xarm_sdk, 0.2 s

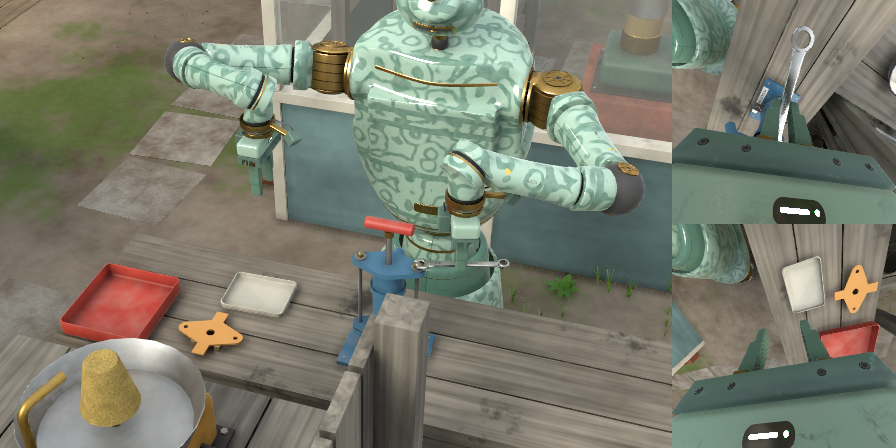R 398 -288 258, -1 0 -100, 100 0 -1, 44. L 504 149 246, -1 0 -100, 95 30 -1, 13. Base. Camera 1803 386 1316, -75 -28 -60, -33 94 -2
right.set_servo_cartesian([397.7, -288.0, 258.3, -179.6, 0.0, 89.9])
right.set_gripper_position(343)
left.set_servo_cartesian([504.3, 148.9, 246.3, -179.3, -0.4, 107.3])
left.set_gripper_position(97)
base.move(0.0, 0.0, 0.0)

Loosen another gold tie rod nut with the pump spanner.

right.set_servo_cartesian([397.6, -288.2, 258.3, -179.6, 0.0, 89.9])
left.set_servo_cartesian([506.9, 145.1, 245.7, -179.3, -0.4, 107.6])
left.set_gripper_position(2)
